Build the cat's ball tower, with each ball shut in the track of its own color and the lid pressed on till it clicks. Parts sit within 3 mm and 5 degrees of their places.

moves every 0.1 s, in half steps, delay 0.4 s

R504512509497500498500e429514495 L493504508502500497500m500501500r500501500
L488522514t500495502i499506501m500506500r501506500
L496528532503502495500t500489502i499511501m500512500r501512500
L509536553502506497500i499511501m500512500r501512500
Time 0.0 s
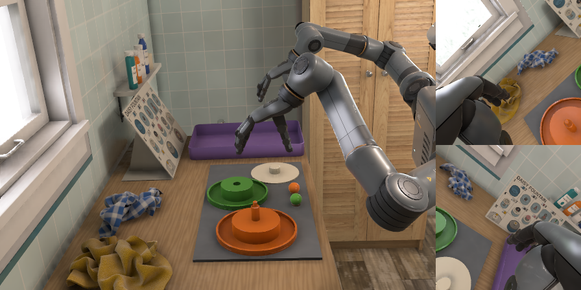C522 R543625655495600506402494519096t517487622i529606624m506607625r482607621e649610695 L521618531493600495598506482096t517513622i529394623m506393625r482393621e579619469

L520542571502508497500t500489500i499512500m500512500r501512500
R506512510 L527548584502508497500t500490500i499512500m500512500r501512500
L526552588503508495500t500490500i499512500m500512500r501512500
L525556590503510495500t500490500i500505500m500505500r500505500
L527556591503510495500t500496500i500504500m500505500r500504500
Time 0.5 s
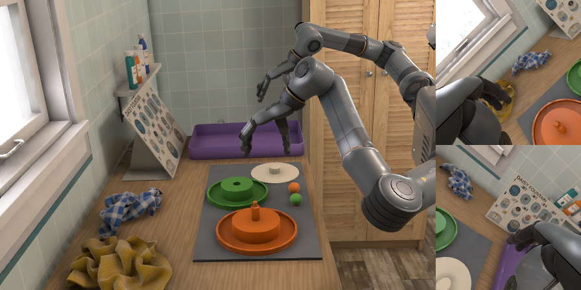C522 R543628655498600504402497519096t517487622i529606623m506607625r482607621e649609695 L523623539495600497598505479081t517503624i528405625m506405625r483405621e577620470

L528554589503510495500t500497500r500502500
L530554590503510495500t500501500i500501500m500501500
L530554590502510497500t500487499i499507500m500503500
R503512511497498498500 L528554589502510497500t500498500i500501500m500501500
L528556589505508496500t500490499i500506499m500504499
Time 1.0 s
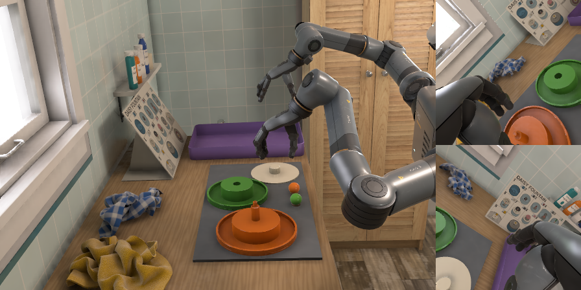C522 R543628655498600504402497519096t517487622i529606623m506607625r482607621e649609695 L532637561496600497596503471056t517490624i527418625m506417625r484417621e569626482

R502514508 L527558586505508496500t500504500i500497500m500499500
L527562584503510495500m500499500
L524568580502510497500
R504512509 L522574572502510497500
L518580558502510497500e518540448
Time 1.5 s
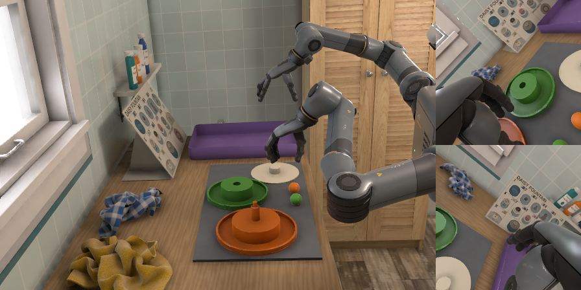C522 R543627655498600504402497519096t517487622i529606623m506607625r482607621e649609695 L542651584498600498593502462045t517483623i526423624m506421624r484418621e563633498

L512576541504508497500e518536435
L503564523504506497500
L499544511
hold
hold
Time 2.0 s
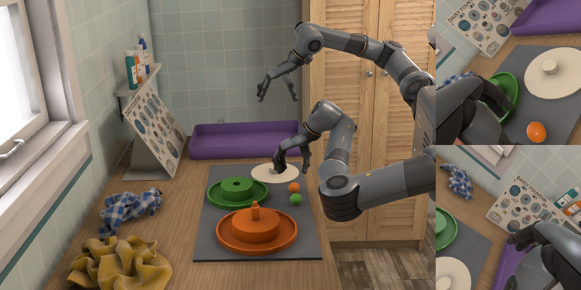C522 R543628655498600504402497519096t517487622i529606623m506607625r482607621e649609695 L548670602499600498589500454052t517487624i527419625m506419624r484418621e563641512

hold
hold
L494506506
L493508508
L492506509
hold
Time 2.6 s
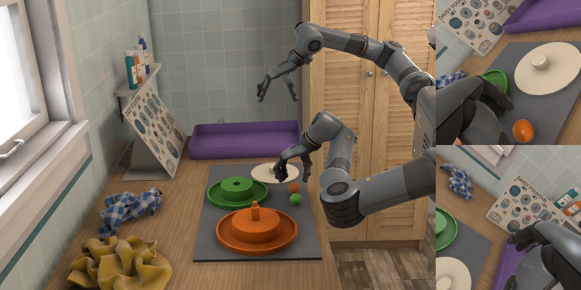C522 R543627655498600504402497519096t517487622i529606623m506607625r482607621e648609695 L549677604500600499588500452052t517487624i527419625m506419624r484419621e564646512

hold
hold
L496520507
L495536509
L495540509
L496534507
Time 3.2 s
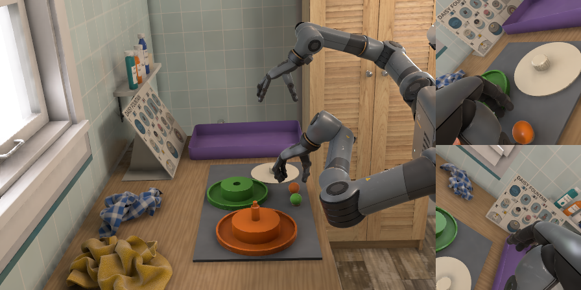C522 R543628655498600504402497519096t517487622i529606623m506607625r482607621e648609695 L549678604500600499588500452052t517487624i527419625m506419624r484419621e564646512

L497528505
L495522504
hold
hold
hold
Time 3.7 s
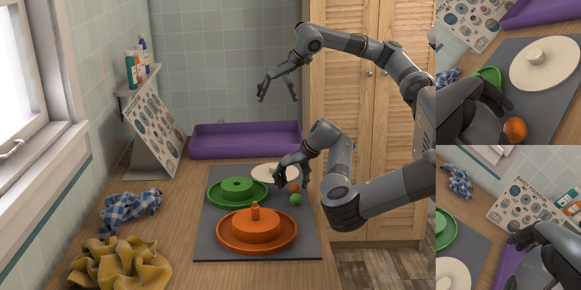C522 R543628655498600504402497519096t517487622i529606623m506607625r482607621e648609695 L549684605500600499588500452052t517487624i527419625m506419624r484419621e565649512

L497506505t500494500i499506500m500505500r501506500
Lt500488500i499511500m500511500r501511500
Lt500488500i499512500m500512500r501512500
Lt500489500i499512500m500512500r501512500
Lt500495500i499506500m500505500r500505500
Lt500499499i500502499m500500499r500505500
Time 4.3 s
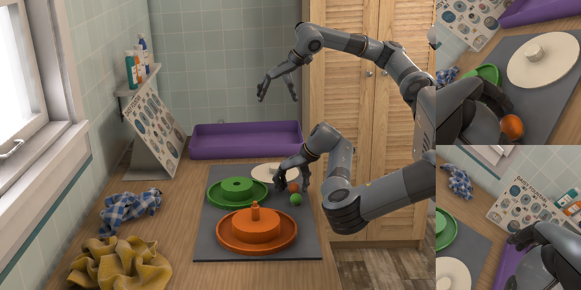C522 R543627655498600504402497519096t517487622i529606623m506607625r482607621e648609695 L549687605500600500588500452050t517487624i527420625m506420624r484419621e566650512

Lt501494498i500504498m500500499r500503500
Lt501488497i499507498m500502499
L494494503t501486497m500503499
L493474501t501489498r500501500
L485456489t501492499
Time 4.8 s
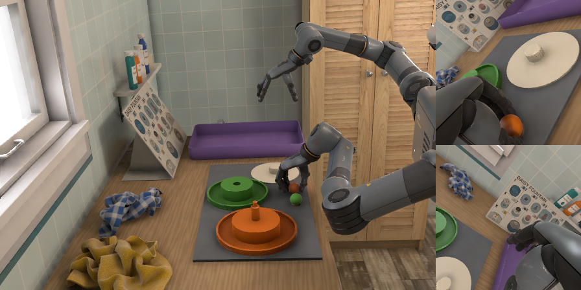C522 R543628655498600504402497519096t517487622i529606623m506607625r482607621e648609695 L549687605500600500588500452031t517478624i526431625m506431625r486434621e566650512

L474444472e506466396
L465442453
L456448439i500506499
L450458429
L448466425
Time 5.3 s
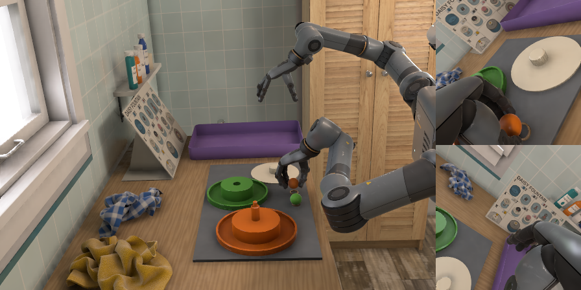C522 R543628655498600504402497519096t517487622i529606623m506607625r482607621e648609695 L548681603500600500588500452030t516477623i526431625m506431624r486437621e565648511

L447472422
L445478421t502490498e563472354
L445480421501500498500t502489498i499507498
L445482419t502488497i499508498
L445484419t502487497m500503499
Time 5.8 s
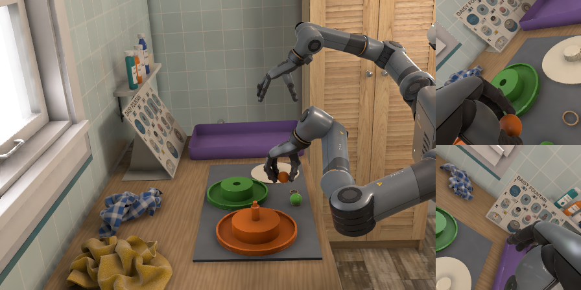C522 R543627655498600504402497519096t517487622i529606623m506607625r482607621e649609695 L537667585500600500588500452030t516477624i526431625m506431624r486437621e566640494

L446484420
L445486421
L445492419
L446504420
L448520421e575476427
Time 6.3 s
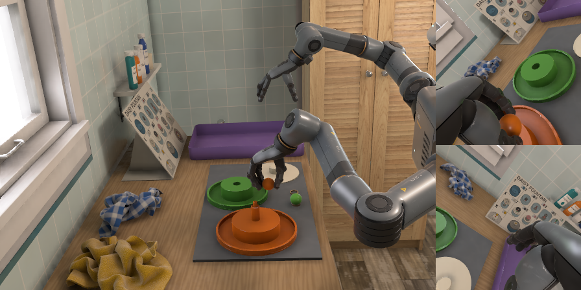C522 R543627655497600504402497519096t517487622i529606623m506607625r482607621e648610695 L523660561500600500587500452029t517476623i526431625m506431624r486437621e574634475

L454542431e570480436
L465566448
L478576469
L490568490
L496550503
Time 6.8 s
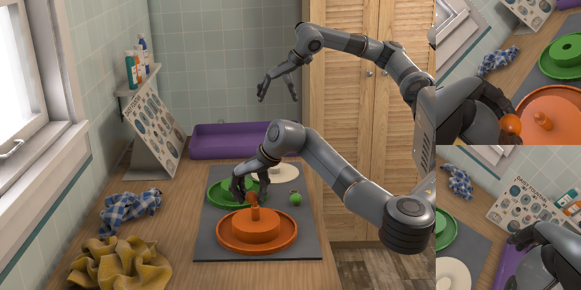C522 R543627655497600504402497519096t517487622i529606623m506607625r482607621e649609695 L510658538500600500588500452029t517476623i526431625m506431624r486437621e584629464

hold
L501510507
hold
hold
hold
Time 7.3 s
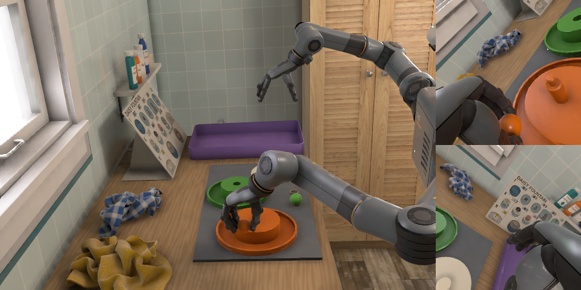C522 R543627655498600504402497519096t517487622i529606623m506607625r482607621e648610695 L505673529500600500588500452029t517476623i526431625m506431624r486437621e588633460

hold
L501510507
hold
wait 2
L502524505
L503542506
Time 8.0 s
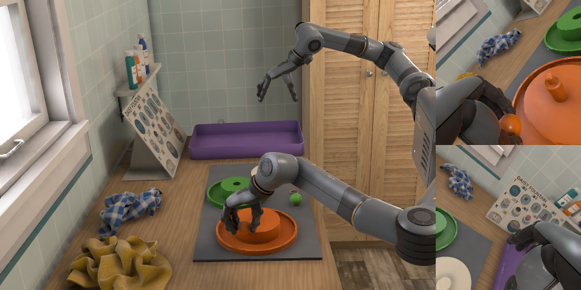C522 R543627655498600504402497519096t517487622i529606623m506607625r482607621e648610695 L505674529500600500588500452029t517476623i526431625m506431624r486437621e588633460

L503552506
L502548505
L502540505
L500528504
L499518506
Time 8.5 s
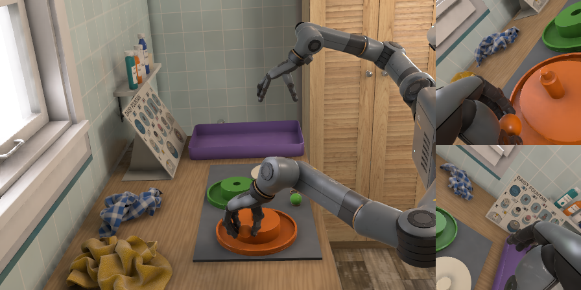C522 R543627655498600504402497519096t517487622i529606623m506607625r482607621e648610695 L505678529500600500588500452029t517476623i526431625m506431624r486437621e589635460

hold
hold
hold
L502510505t501494499i500504499m500502500
L502512505t500499500i500501500m500501500
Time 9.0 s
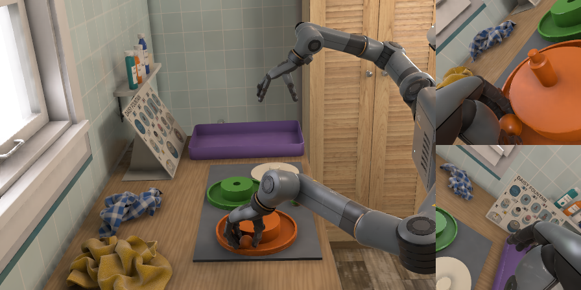C522 R543627655498600504402497519096t517487622i529606623m506607625r482607621e648610695 L505685529500600500588500452029t517476623i526431625m506431624r486437621e590638460

Lt500501500i500499500m500499500r500499500
L499508506t500502500i500498500m500498500r500498500
Lt500502500i500498500m500497500r500497500
Lt500502500i500497500m500497500r500496500
Lt500508500i501491500m500492500r499488500
L501504507t500507500i501492500r499488500
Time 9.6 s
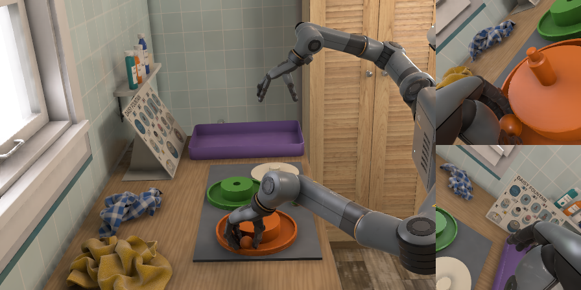C522 R543627655498600504402497519096t517487622i529606623m506607625r482607621e648610695 L506686529500600500588500452031t517478624i526430625m506430624r486437621e590638460

L501484507r499489500
L500460509
L499438518
L499428531
L499426552
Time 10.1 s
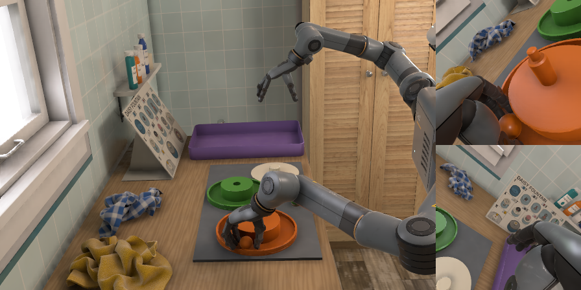C522 R543627655498600504402497519096t517487622i529606623m506607625r482607621e648610695 L505686529500600500588500452046t517484624i526422625m506423625r485426621e590638460

L498436570
L494456588
L494478600e482496520
L494498604
L494512604
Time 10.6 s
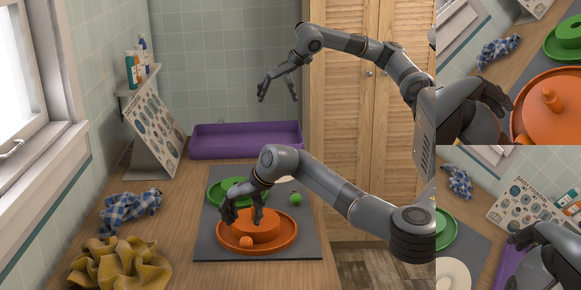C522 R543627655498600504402497519096t517487622i529606623m506607625r482607621e648610695 L506668534500600500588500452049t516486623i527420625m506421625r485421621e585633463

L494520604
L494522604
L495524603
L495524603
L494526604
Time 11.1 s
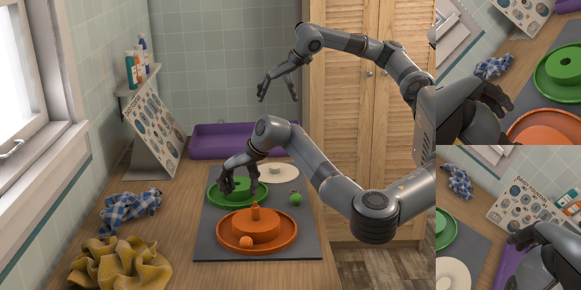C522 R543628655498600504402497519096t517487622i529606623m506607625r482607621e649609695 L505661560500600499588499452049t516486623i527420625m506421625r485421621e571634481

L494528604e497506517
L493530599e499506513
L493532590
L493536570
L494536547
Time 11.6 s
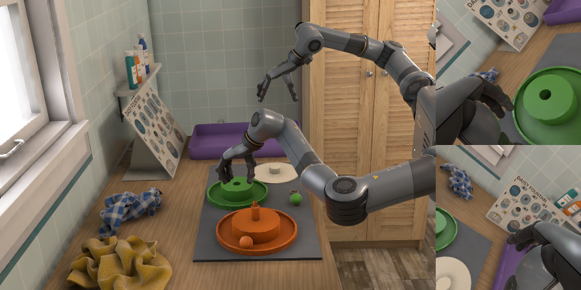C522 R543627655498600504402497519096t517487622i529606623m506607625r482607621e649609695 L504666587500600499588499452049t516486623i527420625m506421625r485421621e563637505

L494524524
L495512509
hold
hold
hold
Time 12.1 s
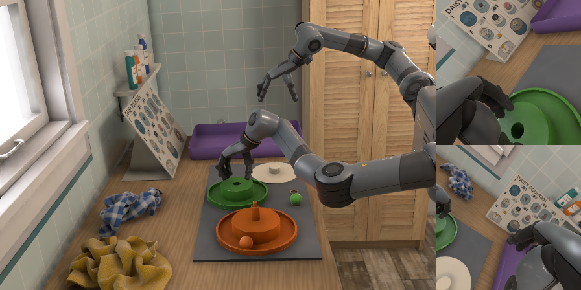C522 R543628655498600504402497519096t517487622i529606623m506607625r482607621e649609695 L504674608500600499588499452049t516486623i527420625m506421625r485421621e562638523

hold
L494504506
L493504505
hold
hold
hold
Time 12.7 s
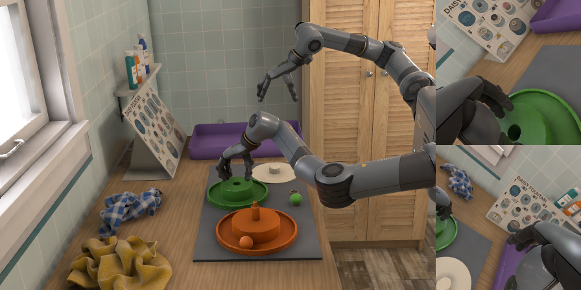C522 R543628655498600504402497519096t517487622i529606623m506607625r482607621e648609695 L504675608500600500588500452049t516486623i527420625m506421625r485421621e563639523

Lt500501500i500498499m500499500
Lt500513501i502484498m500491500r500496500
Lt500532496i503468492m500473496r499484499
Lt500542489i504459486m500462491r497469494
Lt501538483i504465483m500459484r496460487
Lr496464484
Lm500485491
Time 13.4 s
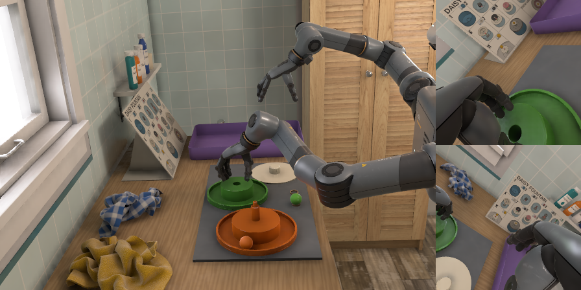C522 R543627655498600504402497519096t517487622i529606623m506607625r482607621e649609695 L503675608500600500588500452055t516489624i527417624m506419625r484420621e563639523

Lt500503496r499490493
hold
Lm500499499
hold
L495514504t500495503i499505505m500505504r501505505
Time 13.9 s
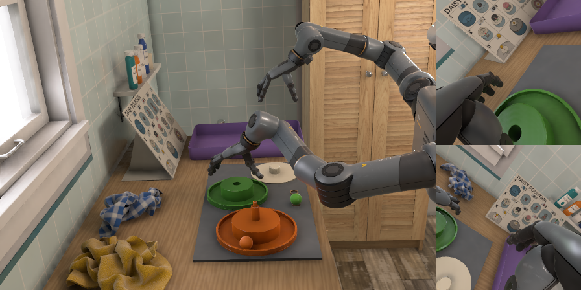C522 R543627655498600504402497519096t517487622i529606623m506607625r482607621e649609695 L503675608500600500588500452096t517536608i532371607m506371609r480372606e563639523

L495530504i499509509r501510508
L497542505t500495504i499507506m500505504r501505504
L496544507t500496505i499506504m500505504r501505504
L494538506t500496505m500505504
L495530504t499496504i500503501m500501500
L495520504t499486507i499510505m500504501
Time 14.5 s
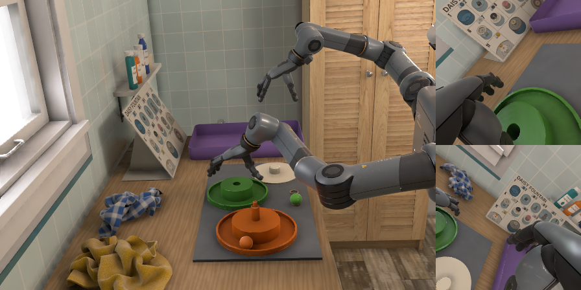C522 R543627655498600504402497519096t517487622i529606623m506607625r482607621e649609695 L503677608500600500588500452096t517533609i531374610m506372611r480374608e563640523

Lt499500500i500500501m500501501
Lt500495503i500501501m500502502
Lt500502498i501496497m500499500r500504503
Lt500498501i500501500m500501501r500501500
Lt500502499i499508505m500511507r501512507
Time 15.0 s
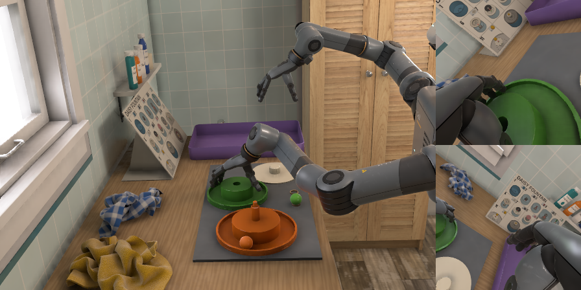C522 R543627655498600504402497519096t517487622i529606623m506607625r482607621e649609695 L503685608500600500588500452096t517526616i530382615m506378614r481379612e564644523

Lt501492504i498517506m500516506r502520506
Lt502483506i498520506m500518505r502520506
Lt503477506i498520504m500519503r502520504
Lt503481504i498519503m500517502r502520502
Li498520502m500518501r502520500
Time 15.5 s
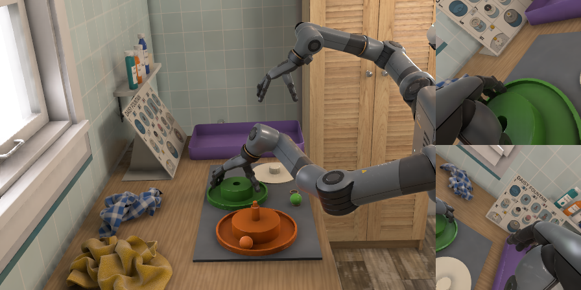C522 R543628655498600504402497519096t517487622i529606623m506607625r482607621e649609695 L503685608500600500588500452096t516523617i530384617m506381617r481382614e564644523

Li498520502m500520500r502520500
Li498520501m500520499r502520499
Lt497483504
hold
Lt494481504i498520501m500519499
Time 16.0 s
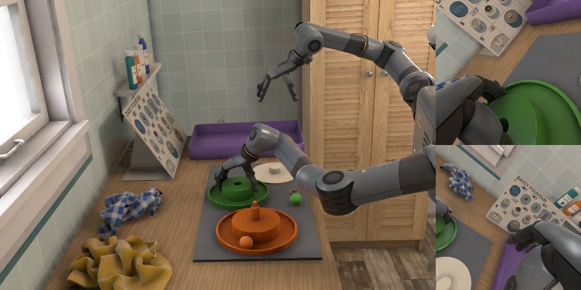C522 R543628655498600504402497519096t517487622i529606623m506607625r482607621e649609695 L503685608499600500588501452096t520516620i528402622m506399623r483407621e564644523

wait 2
L495488504
L496466503
L496438495
L499420486e491468415
L502416467e492464399
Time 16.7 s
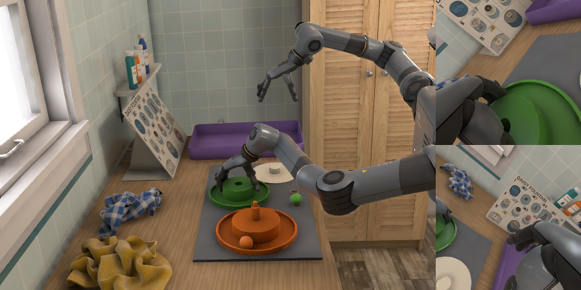C522 R543627655498600504402497519096t517487622i529606623m506607625r482607621e649609695 L503684608500600500588500452096t524518620i528402623m506400623r483409621e564644523

L505422450
L506440432499502497500
L509456418499504497500
L510472409
L512486406500502500500
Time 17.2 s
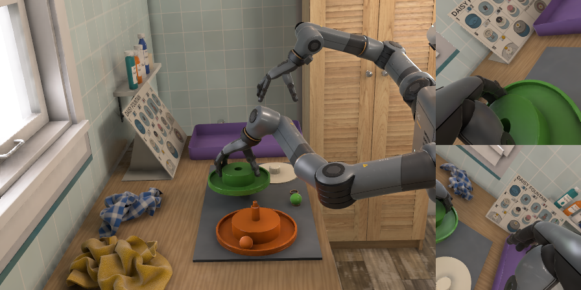C522 R543628655498600504402497519096t517487622i529606623m506607625r482607621e648610695 L504667603500600500588500452096t524518620i528402623m506400623r483409621e562636518

L512498404498504499500
L512504404499504497500e566502349
L513506407e573492357
L512506413499502497500
L509506431
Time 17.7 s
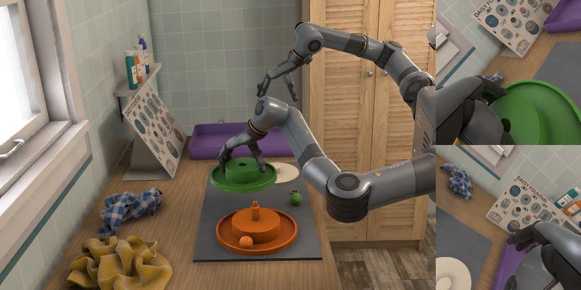C522 R543627655498600504402497519096t517487622i529606623m506607625r482607621e648609695 L508656580499600500587501450096t524518620i528402623m506400623r483409621e564633497

L505506450499502497500
L500506475
hold
hold
hold
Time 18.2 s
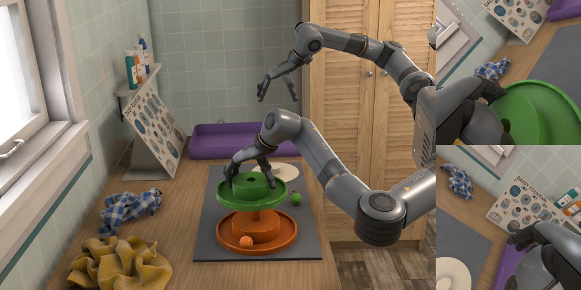C522 R543627655498600504402497519096t517487622i529606623m506607625r482607621e648609695 L512656555499600500585501448096t524518620i528402623m506400623r483409621e574632475

L500518504
L503528504
L501530503
L498528503
L497524505
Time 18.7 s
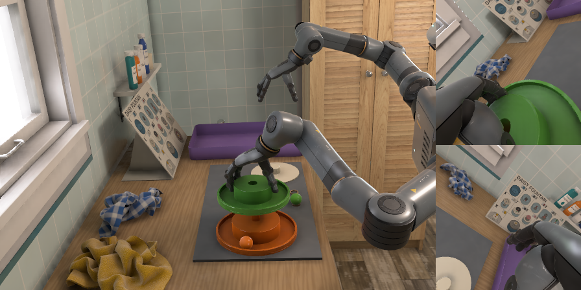C522 R543628655498600504402497519096t517487622i529606623m506607625r482607621e649609695 L512656551500600500585500447096t524518620i528402623m506400623r483409621e576632472

L497520505
L497520505
L499522506
L499532506
L497542505
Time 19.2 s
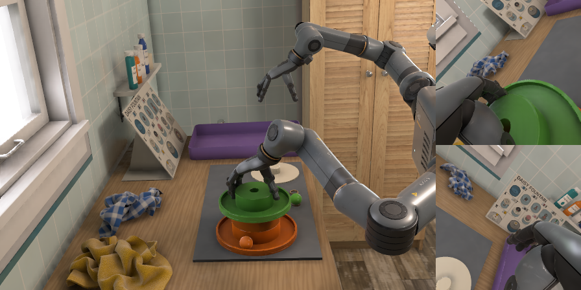C522 R543628655498600504402497519096t517487622i529606623m506607625r482607621e649609695 L513662551500600500585500447096t524518620i528402623m506400623r483409621e578634471

L496546503
L498542503
L499528506
hold
hold
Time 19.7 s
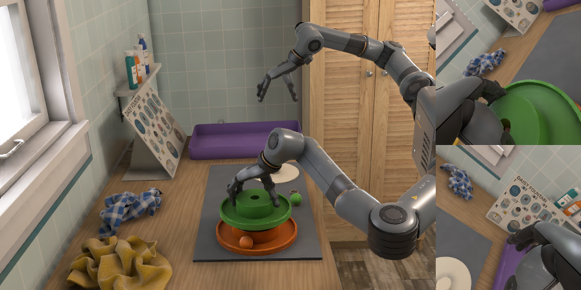C522 R543628655498600504402497519096t517487622i529606623m506607625r482607621e649609695 L513668551500600500585500447096t524518620i528402623m506400623r483409621e579638470

hold
hold
L498504503
hold
L500506504
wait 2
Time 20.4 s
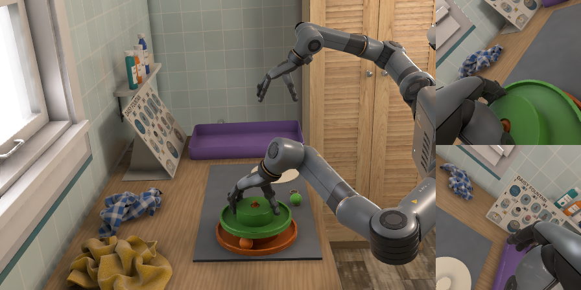C522 R543628655498600504402497519096t517487622i529606623m506607625r482607621e649609695 L513673551500600500585500447096t524518620i528402623m506400623r483409621e579640470

hold
L498508503t497490503i499510501m500510500r501509500
L498510503t499500500i500501500m500501500r500501500
L499510506t500501499i500499500m500499500r500499500
Lt500501499i500499500m500499500r500499500
Lt500501499i500498500m500498500r500498500
Lt500502498i500498500m500498500r500498500
